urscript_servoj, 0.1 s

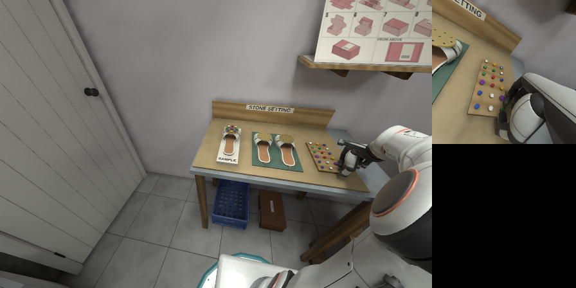R joints 38 5 107 6 39 -36, 556 -316 847, -1 0 -100, 92 -39 -1, 6, tips 24 47 155, 26 87 157, 9 62 105, -14 57 94, -30 55 85. Torso joints 287. Base. Camera 25 170 1364, 76 14 -64, 18 -98 0
servoj([0.6607, 0.0822, 1.8728, 0.1103, 0.6741, -0.6215])
rq_move(243)
set_thumb([0.024, 0.047, 0.155])
set_index([0.026, 0.087, 0.157])
set_middle([0.009, 0.062, 0.105])
set_ring([-0.014, 0.057, 0.094])
set_little([-0.030, 0.055, 0.085])
set_torso([0.287])
set_base([0.000, 0.000, 0.0000])

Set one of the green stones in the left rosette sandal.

servoj([0.6593, 0.0875, 1.8856, 0.1245, 0.6515, -0.6243])
rq_move(244)
set_ring([-0.014, 0.057, 0.093])
set_little([-0.030, 0.055, 0.084])
